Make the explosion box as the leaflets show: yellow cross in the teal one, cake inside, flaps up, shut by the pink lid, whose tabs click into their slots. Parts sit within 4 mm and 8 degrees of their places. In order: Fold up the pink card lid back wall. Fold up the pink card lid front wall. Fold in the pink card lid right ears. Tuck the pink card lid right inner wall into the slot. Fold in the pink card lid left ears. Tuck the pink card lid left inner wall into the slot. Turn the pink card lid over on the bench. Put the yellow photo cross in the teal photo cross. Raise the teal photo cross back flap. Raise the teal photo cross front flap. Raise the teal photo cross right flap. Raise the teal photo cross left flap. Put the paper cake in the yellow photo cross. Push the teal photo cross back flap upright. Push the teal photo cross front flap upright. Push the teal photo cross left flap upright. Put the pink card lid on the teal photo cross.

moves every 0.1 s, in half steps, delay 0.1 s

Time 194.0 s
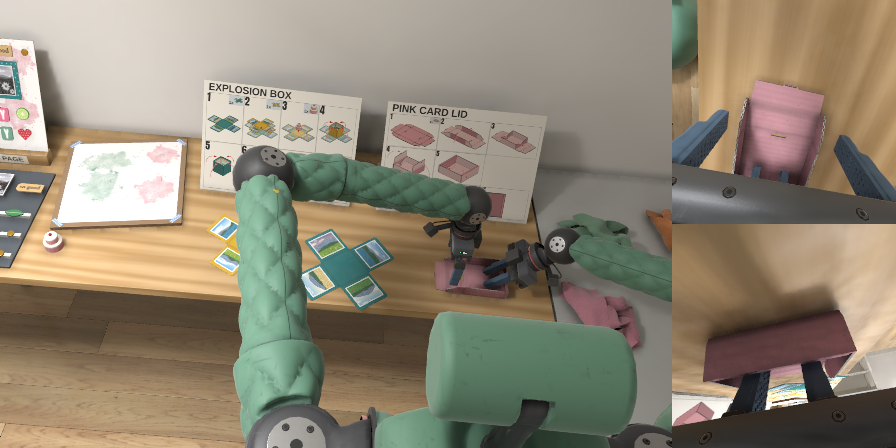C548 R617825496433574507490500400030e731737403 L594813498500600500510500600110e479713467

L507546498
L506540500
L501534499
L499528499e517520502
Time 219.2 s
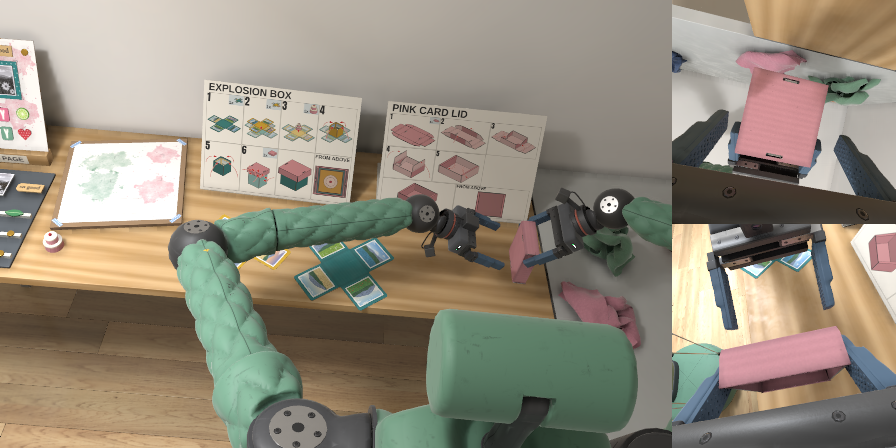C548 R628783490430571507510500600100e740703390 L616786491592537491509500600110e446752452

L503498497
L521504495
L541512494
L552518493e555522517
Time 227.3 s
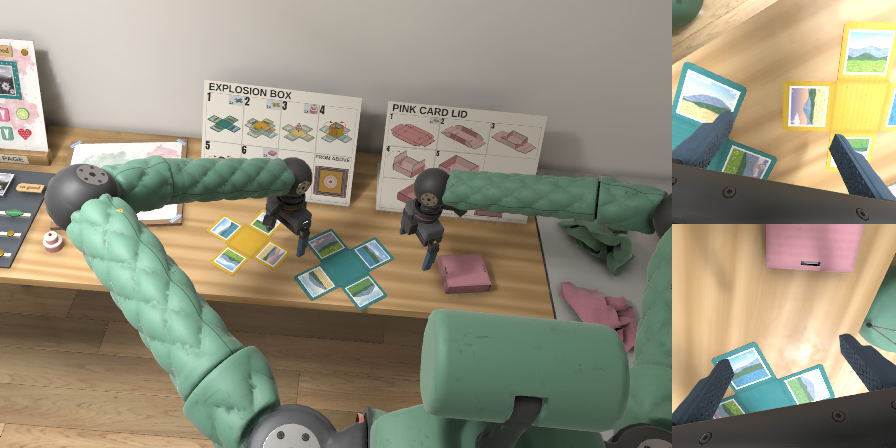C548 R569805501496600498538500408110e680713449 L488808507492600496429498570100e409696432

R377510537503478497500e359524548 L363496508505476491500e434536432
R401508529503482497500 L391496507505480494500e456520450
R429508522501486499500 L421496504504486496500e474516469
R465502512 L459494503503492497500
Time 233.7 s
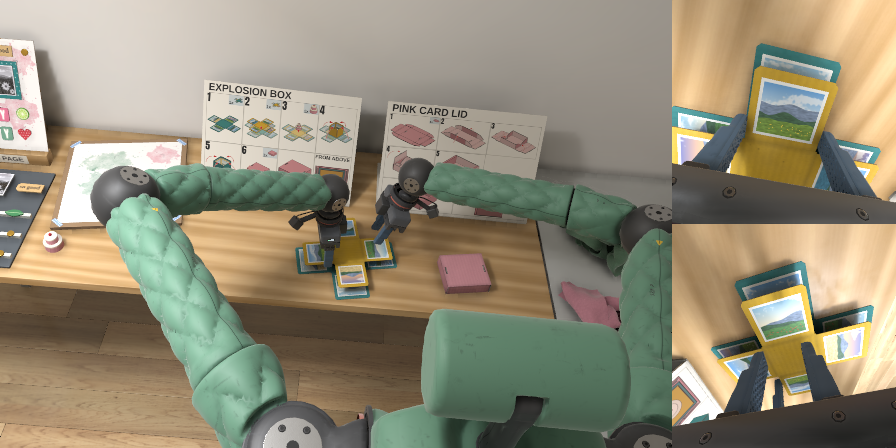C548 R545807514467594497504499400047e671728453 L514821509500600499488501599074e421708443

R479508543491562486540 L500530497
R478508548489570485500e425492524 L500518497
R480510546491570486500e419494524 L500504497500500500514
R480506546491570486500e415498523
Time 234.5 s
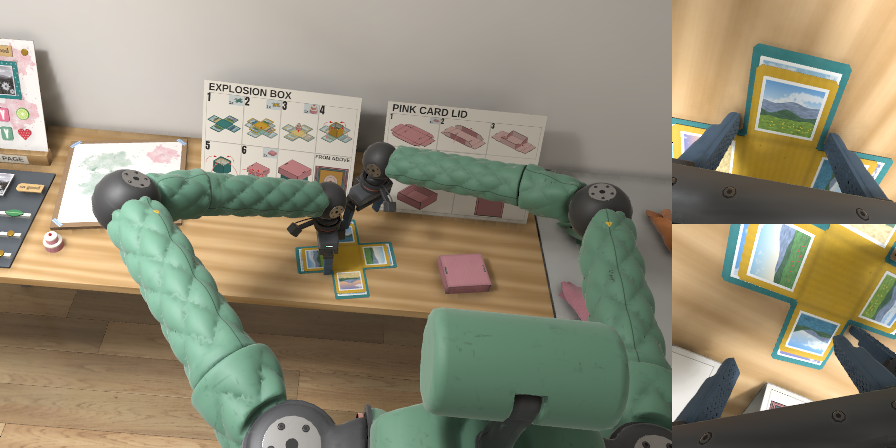C548 R537812533487599505424493435098e645722461 L514825509502600501489500599088e421710444

R478508539489566488500e396524508 L524490497507498436460
R475514531492554490500 L525500499509498425460
R473522521494540492500 L524498500510498423460
R476532508497522494500 L520500502510498436460
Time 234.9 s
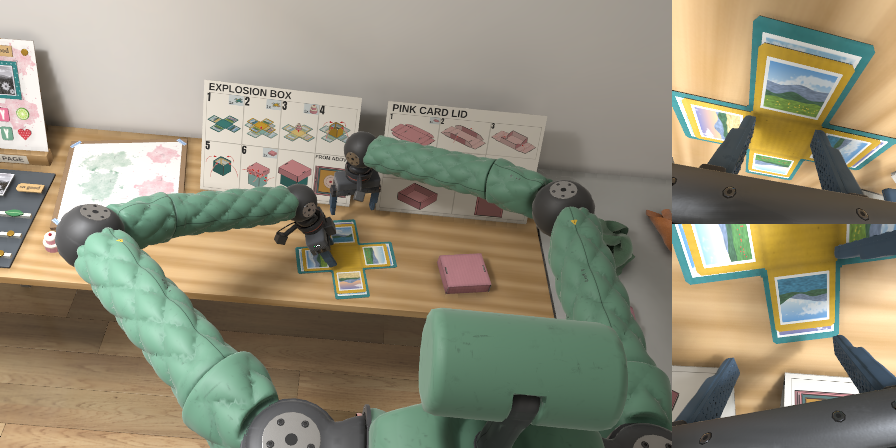C548 R531814542497600501403498477098e628723463 L518822509540591504488501599058e407721432

R475534501500510497500 L517502502507498450460e477592460
R479534497 L513512501506500470464
R478530494 L506520500
R487514496 L503514497
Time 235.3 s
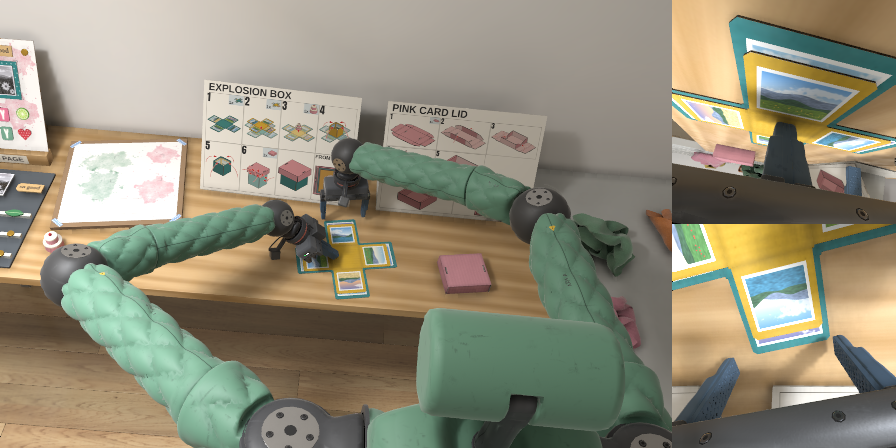C548 R526822543500600500401500488098e618729462 L521824510570571508488500599000e399737422

hold
R501498499 L501510496
hold
hold
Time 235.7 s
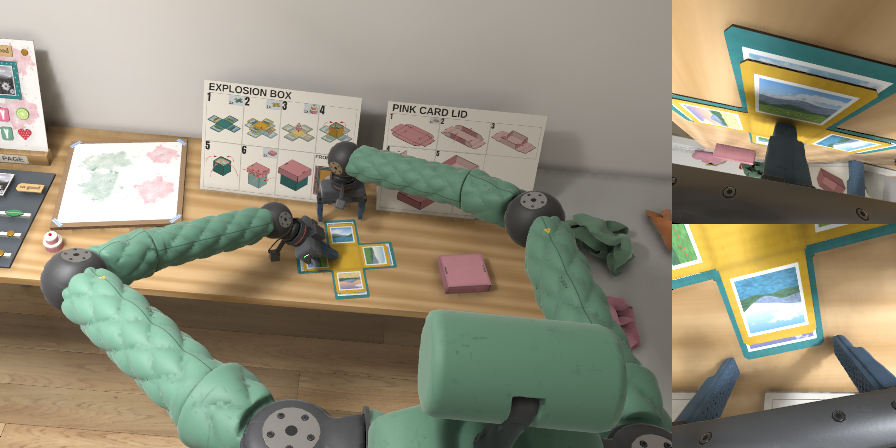C548 R524824543500600500401500487098e616731462 L521824510571570509488500599000e399739421

hold
hold
R504496498
hold
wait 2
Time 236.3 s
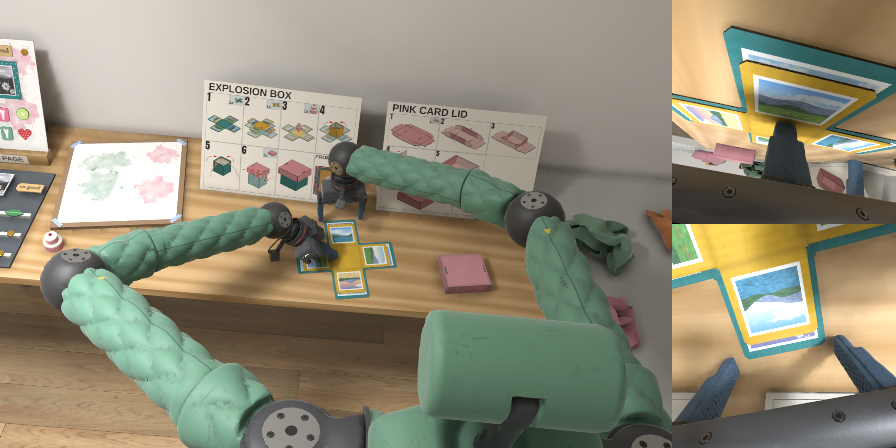C548 R524824543500600500401500487098e616731462 L521824510571570509488500599000e399739421

R499508499
R499516499
R500514497
Re473510497
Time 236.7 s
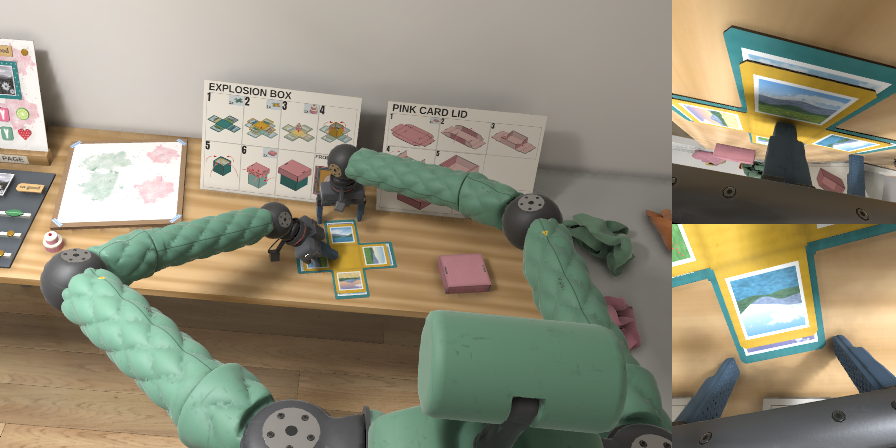C548 R524826543500600500401500487098e615733462 L521824510571570509488500599000e399739421

hold
R501500499500500500487
hold
hold
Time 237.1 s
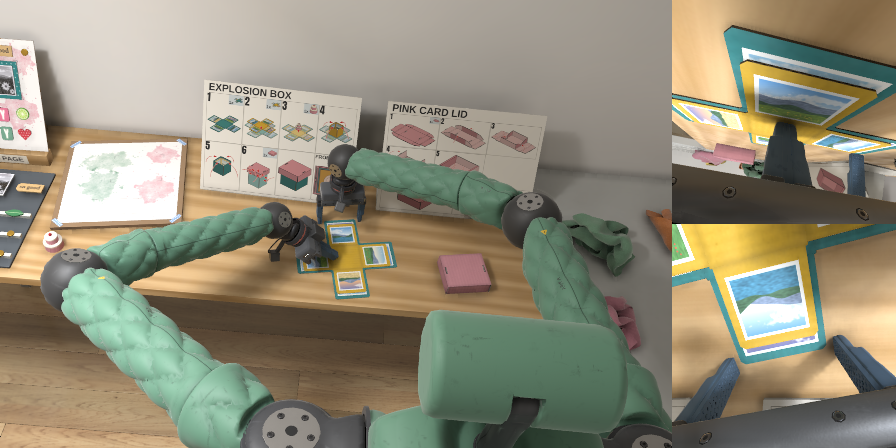C548 R524827543500600500401500487097e614732462 L521824510571570509488500599000e399739421

hold
R501494499504500501500
R503484497511500502500
R503468494517500502500
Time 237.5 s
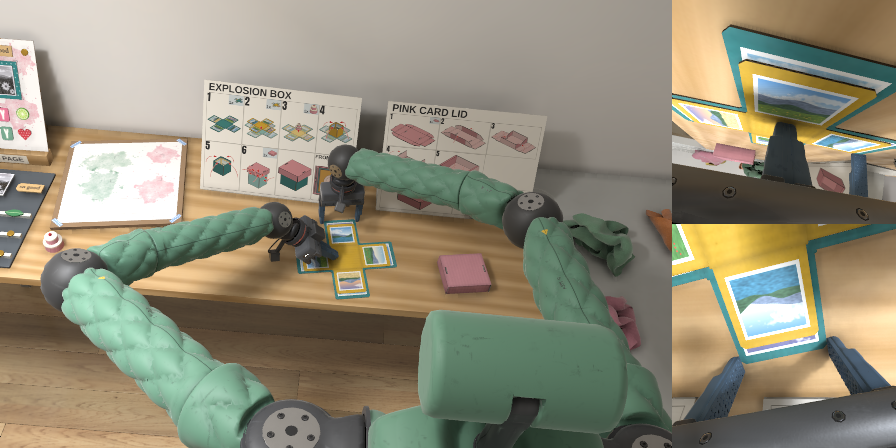C548 R524827543500600502401500487086e615732462 L521824510571570509488500599000e399739421

R504454490517500502500
R503444481511500502500
R506442473
R505444462493500499500e504476501
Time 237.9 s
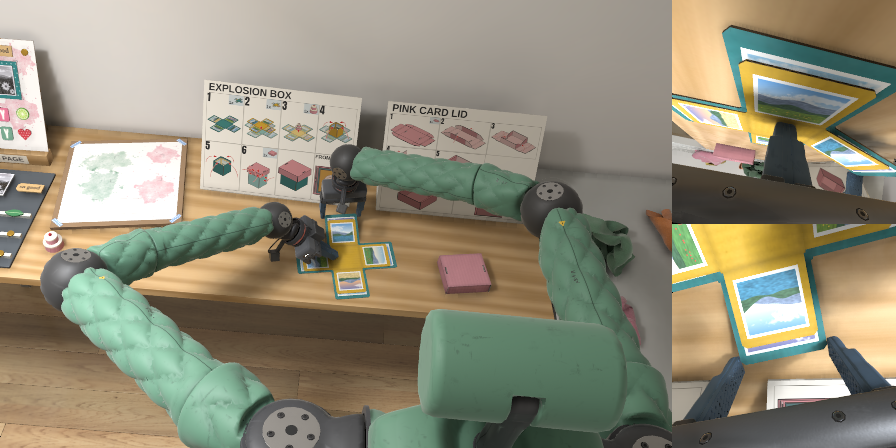C548 R524820541499599511401500488087e622725463 L521824510571570509488500599000e399739421

R508454456480500498500
R507462450473500497500
R509472446471500496500
R509480443471500496500
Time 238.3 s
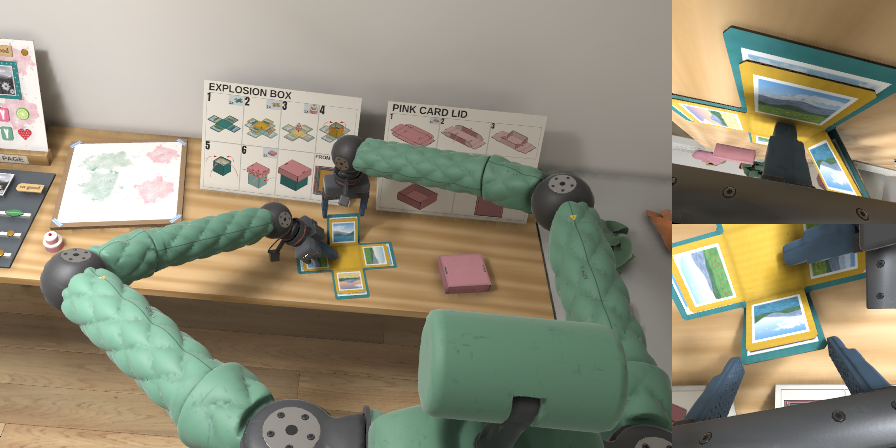C548 R525809532500600498401500488087e626719463 L521824510571570509488500599000e399739421

R508490440473500497500
R509496446474500498500e486522501
R506502457477500498500
R504504474486500498509
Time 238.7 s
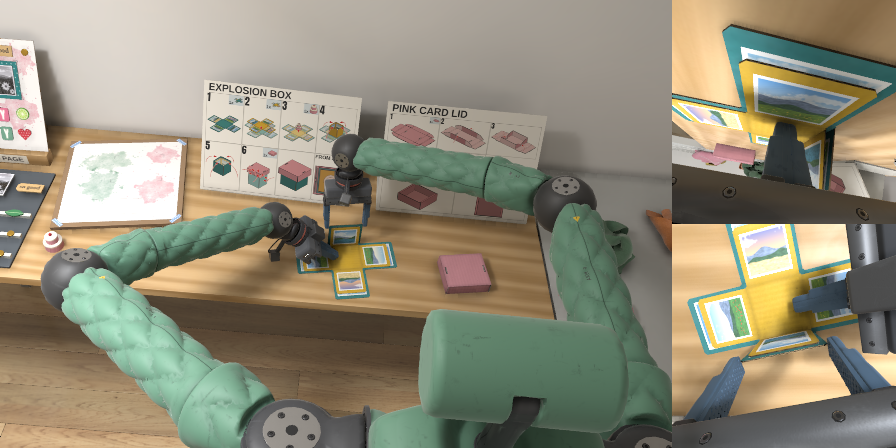C548 R526808522502598482401500488087e628720463 L521824510571570509488500599000e399739421

hold
R501500496
hold
R514496491507500501500
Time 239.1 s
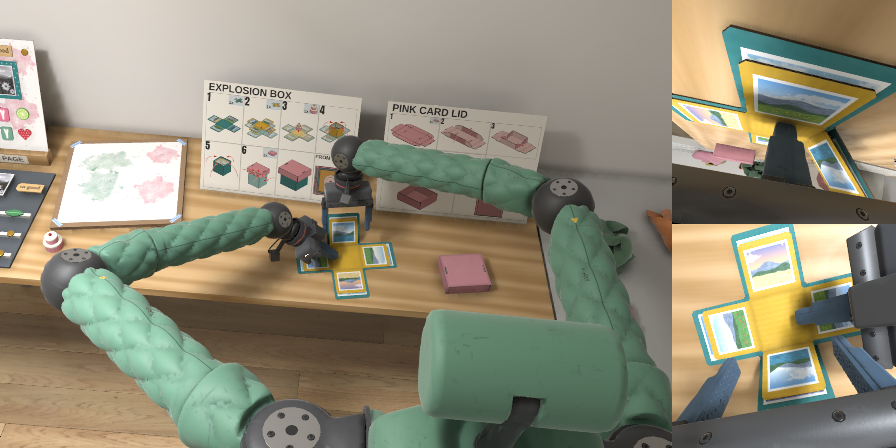C548 R527809519503597476401500488096e627722463 L521824510571570509488500599000e399739421

R534496474519500503500
R543500447527500506500
R528508415526500504500e565476494
R512520395521500503503
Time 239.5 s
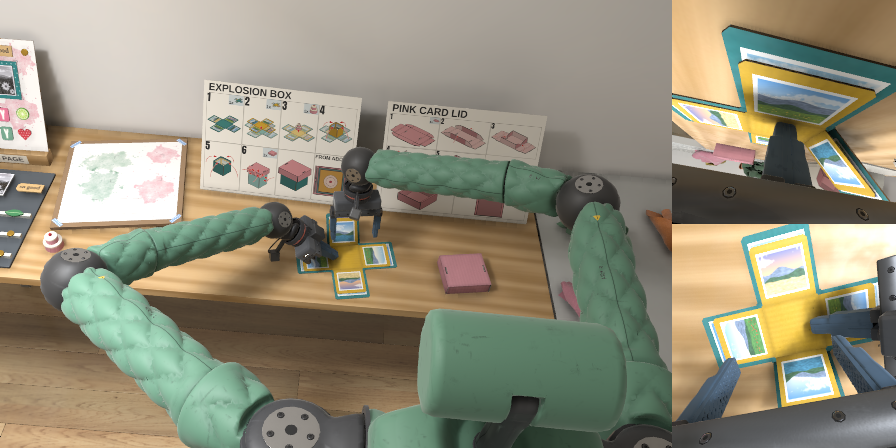C548 R532809512501599489401500488096e638718462 L521824510571570509488500599000e399739421

R500526390517500502500
R497536390510500501500e513510498
R498542393e503516500
R499544412
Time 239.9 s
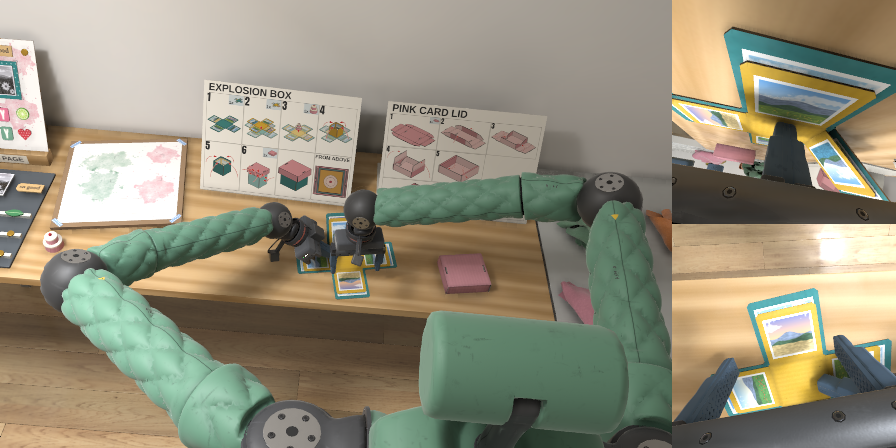C548 R532814492500600500401500488099e647715461 L521824510571570509488500599000e399739421

R499546442
R500536470
R501518487
hold
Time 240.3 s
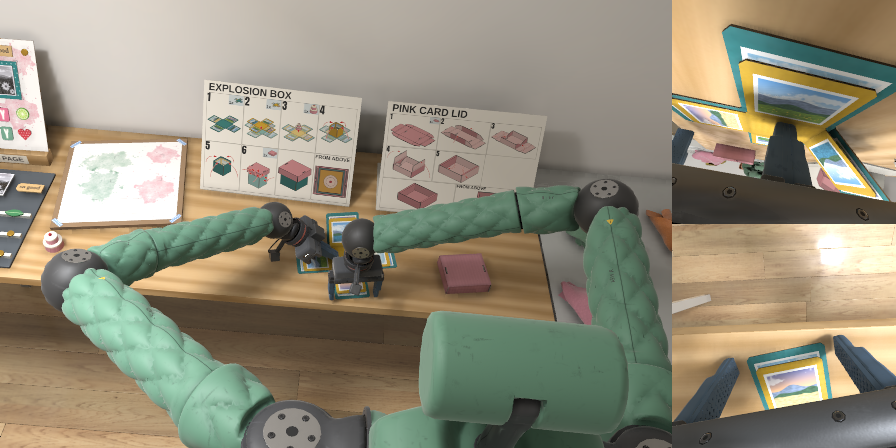C548 R532824479500600500401500488099e647719460 L521824510571570509488500599000e399739421

hold
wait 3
R500498500
hold
hold
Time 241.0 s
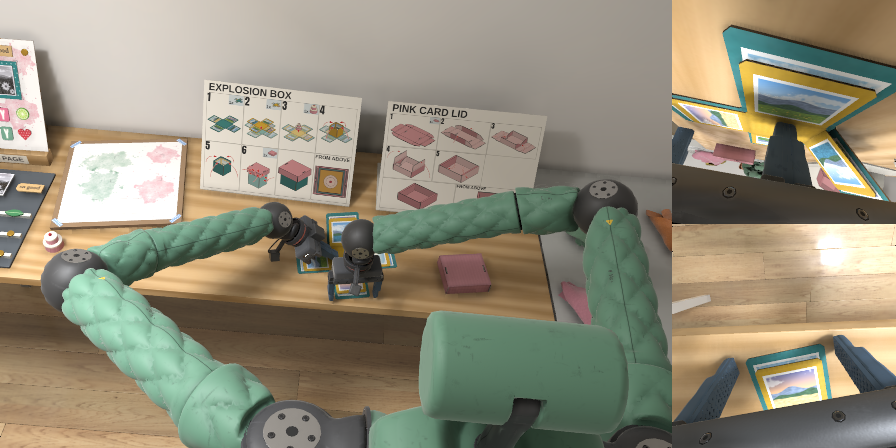C548 R532824479500600500401500488099e647719461 L521824510571570509488500599000e399739421

hold
R504510498
R504520498
R504516498
R503504500501498501486
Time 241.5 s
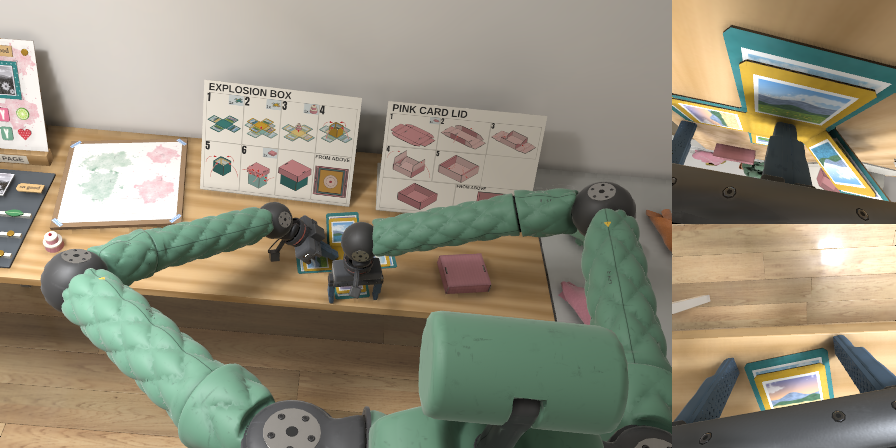C548 R532827479500600500401500488098e646721461 L521824510571570509488500599000e399739421

hold
R501502499500500500500
hold
R501500499
R501492499493500499500
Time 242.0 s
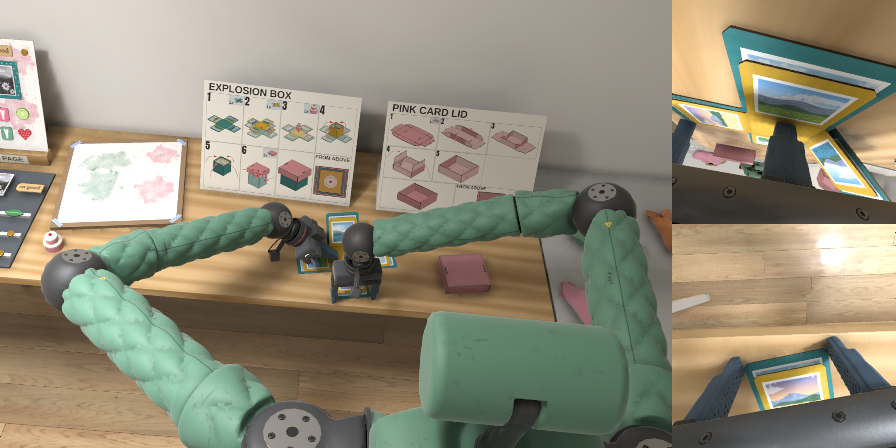C548 R532827479500600500401500487086e646721460 L521824510571570509488500599000e399739421

R500480500486500498500e487504502
R499462504483500498500e490496502
R499448510484500499500e493492502
R498444520e493486502
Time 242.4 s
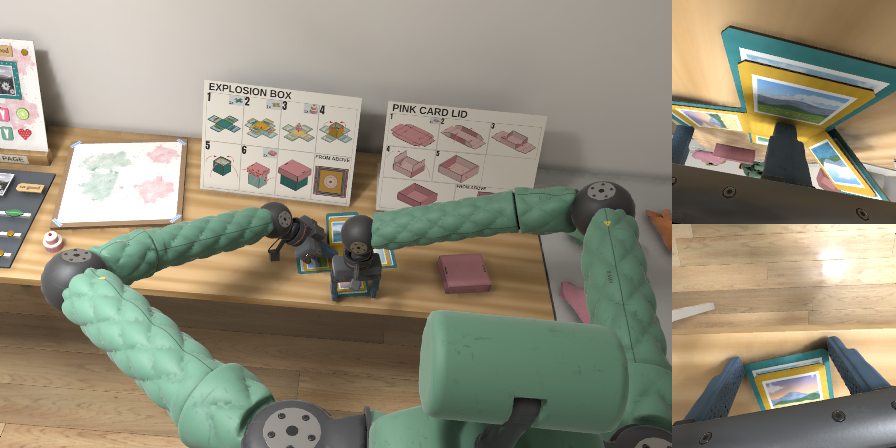C548 R532823479501600491401500487086e646720461 L521824510571570509488500599000e399739421

R497444530503500500500
R496448540516500503500
R495458544524500503500
R495466550529500504500
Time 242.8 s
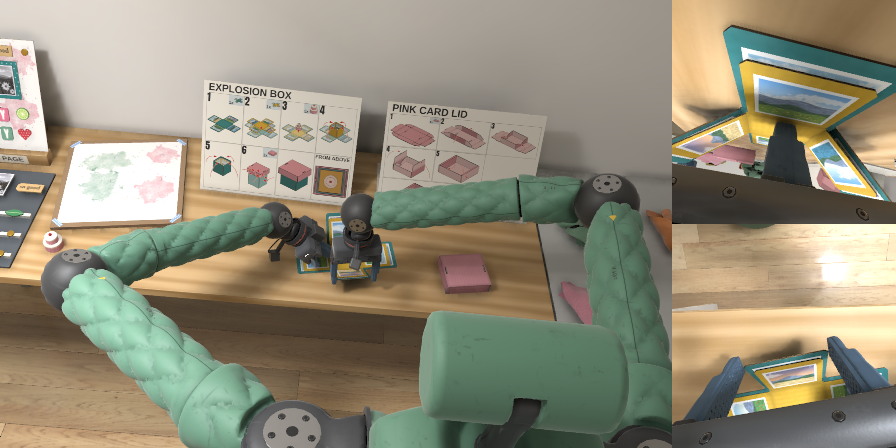C548 R531813485501600492401500487087e646715461 L521824510571570509488500599000e399739421

R494474554529500504500
R494486554529500504500e485486502
R494494554529500504500e485490502
R495500544524500503500
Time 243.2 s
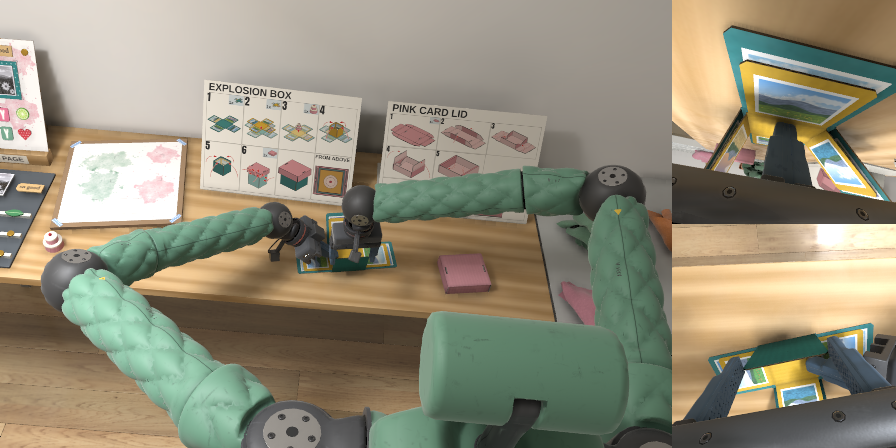C548 R530808496498599511401500488087e646709460 L521824510571570509488500599000e399739421

R496504531517500502509
R499502516
hold
hold
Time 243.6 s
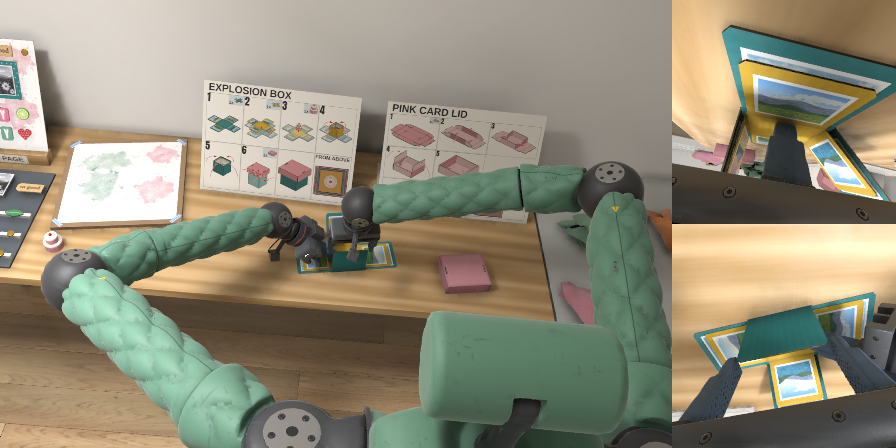C548 R529809503497597523401500488096e645708461 L521824510571570509488500599000e399739421

R503498497501496499500
R513498504500482497500
R524498509497462494500
R539500516494440492503e525510496
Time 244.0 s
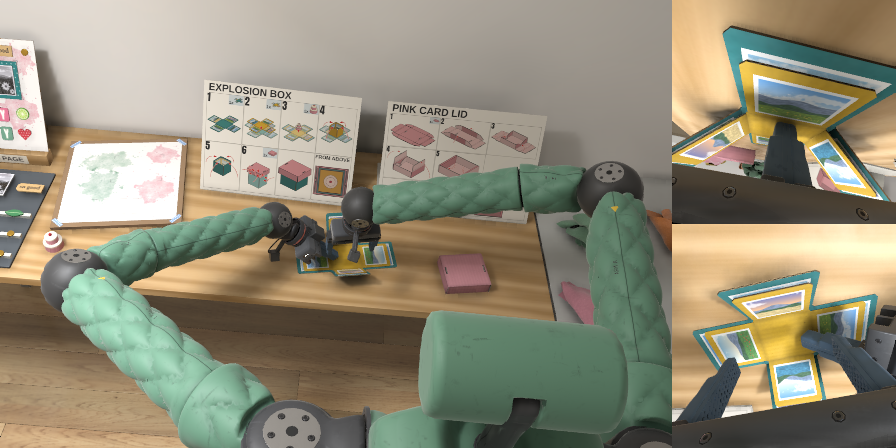C548 R529809503497597523402501483096e645708461 L521824510571570509488500599000e399739421

R546500520492426490500e529506494
R552502523491418489500e529512494
R555506523491414489500e529520494
R559516521491414489500e522526496
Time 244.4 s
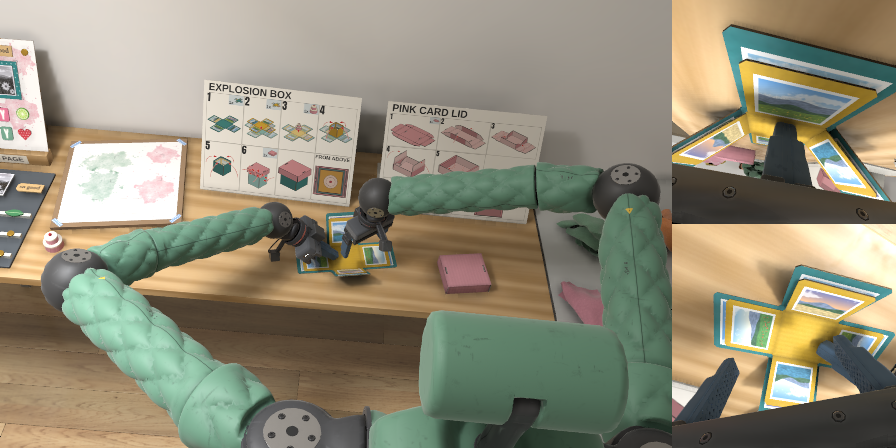C548 R538809508494599516421505439099e653707459 L521824510571570509488500599000e399739421

R563522520492416488500e520528496
R566526519492414488500e515534498
R563526520491416489500e513536498
R555528517492430490500e503532500
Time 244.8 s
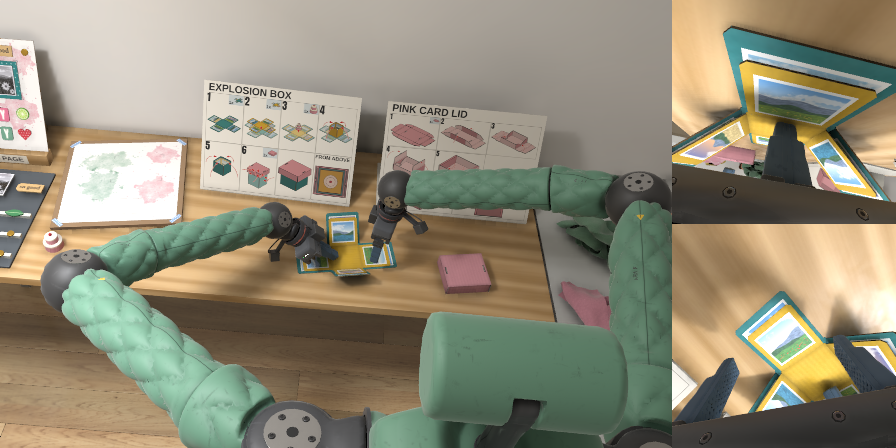C548 R551814512495600505472504404099e659711457 L521824510571570509488500599000e399739421

R542532511495448493500e494534503
R526534507498468496500e487528505
R513536501500486497500e486530504
R504526498
